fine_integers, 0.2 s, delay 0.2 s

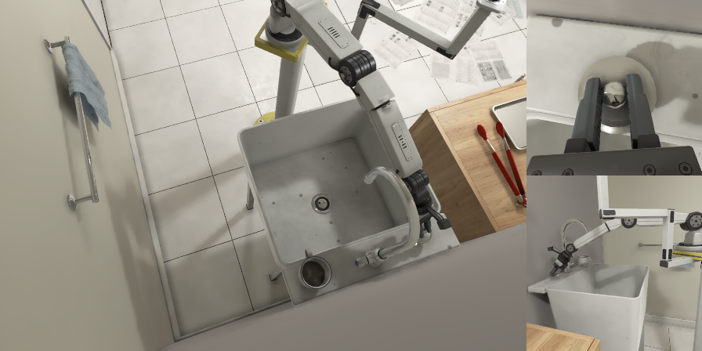R 504 658 913, 35 60 -72, 86 -51 0, 19. Camera 918 296 1943, -32 -13 -94, -45 89 3
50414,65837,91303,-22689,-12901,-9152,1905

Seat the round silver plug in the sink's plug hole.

50115,65000,91351,-22724,-12857,-9168,17
